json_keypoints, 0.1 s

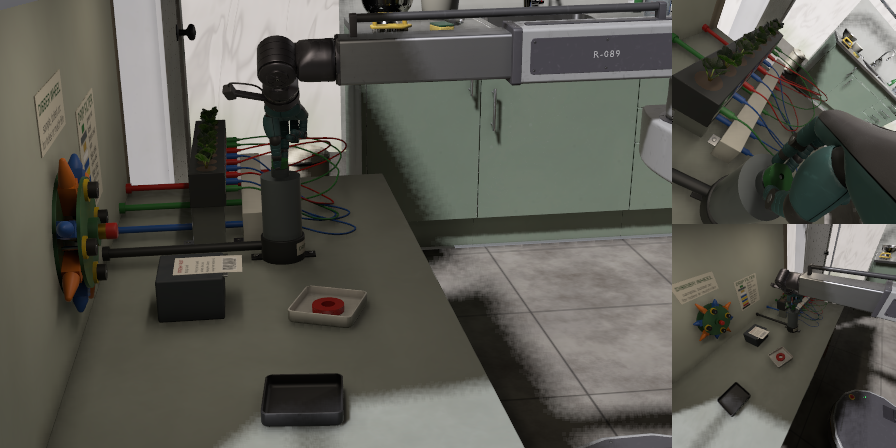R 793 -176 995, -1 0 -100, -16 -99 0, 22, tips 16 27 122, 24 64 123, 6 66 122, -8 29 71, -17 31 62. Camera 906 1580 1486, -12 -94 -33, -99 13 -2
{"arm": {"points": [793.7, -176.2, 1114.6, 796.3, -154.7, 994.7, 789.7, -196.5, 994.5], "thumb": [16.4, 27.4, 121.8], "index": [23.6, 63.6, 122.9], "middle": [5.6, 65.7, 121.9], "ring": [-8.0, 28.9, 70.7], "little": [-16.5, 31.1, 61.5]}}

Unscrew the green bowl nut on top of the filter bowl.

{"arm": {"points": [793.1, -175.9, 1115.5, 788.1, -162.9, 995.6, 796.4, -188.7, 995.5], "thumb": [17.4, 53.4, 110.8], "index": [21.6, 48.6, 118.9], "middle": [5.6, 55.7, 117.9], "ring": [-8.0, 27.9, 66.7], "little": [-16.5, 31.1, 57.5]}}
